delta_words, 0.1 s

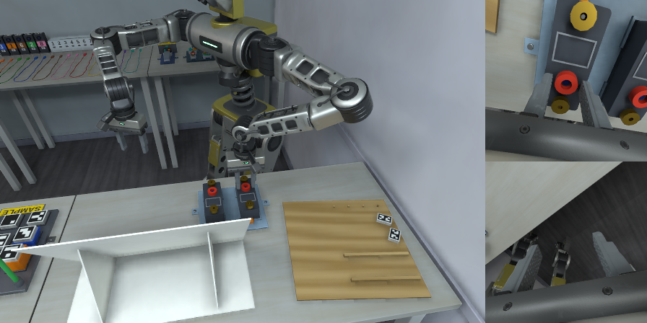R -369 611 831, 0 100 0, -97 0 25, 68. L -7 693 735, 0 100 0, -99 0 -14, 36. Base. Camera 772, -2 63 77, 100 2 0

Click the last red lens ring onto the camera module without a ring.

R right 0 L up 5 tipaway 0 B500500500
